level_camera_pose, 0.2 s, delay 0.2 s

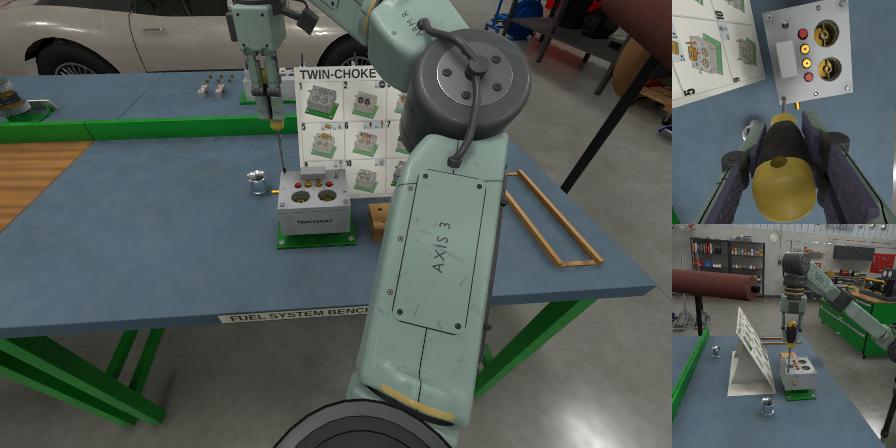R -111 213 517, 0 100 0, -11 0 -99, 31. Base. Head 13 45. Camera 1333, 0 70 71, 100 0 0
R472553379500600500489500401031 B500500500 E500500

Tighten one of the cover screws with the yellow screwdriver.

R472554380500600500415500447022
